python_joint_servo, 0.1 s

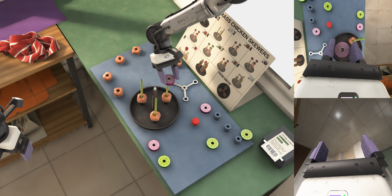R joints 75 5 -89 63 -103 83 -122, 598 19 396, 0 0 -100, 0 100 0, 94. L joints 23 77 -109 126 -30 -75 -42, 172 425 229, 56 32 -76, 49 -87 0, 42. Torso joints 635. Base. Camera 917 436 1219, -54 -7 -84, -13 99 0
right.servo_j([1.311, 0.096, -1.556, 1.102, -1.798, 1.446, -2.123])
right.gripper.move(0.094)
left.servo_j([0.401, 1.335, -1.911, 2.192, -0.521, -1.300, -0.731])
left.gripper.move(0.042)
torso.move(0.635)
base.move(0.000, 0.000, 0.000)

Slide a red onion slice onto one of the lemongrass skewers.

left.servo_j([0.358, 1.328, -1.930, 2.198, -0.569, -1.339, -0.700])
left.gripper.move(0.038)
